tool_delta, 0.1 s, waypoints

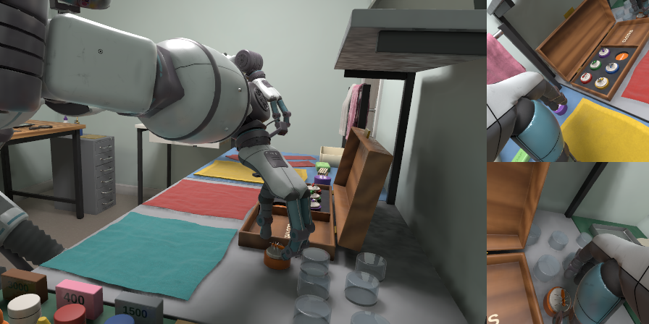R 80 263 569, 0 100 0, 53 0 -85, 59, tips 21 18 153, 30 98 155, 6 98 155. L 87 129 1217, 0 100 0, -74 0 68, 119, tips 22 14 152, 30 -130 154, 6 -130 154. Camera 1096, 1 22 98, 100 -6 0

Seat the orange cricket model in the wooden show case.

R500500516500500500501t500500500i500500500m500500500 L500500500500500499500
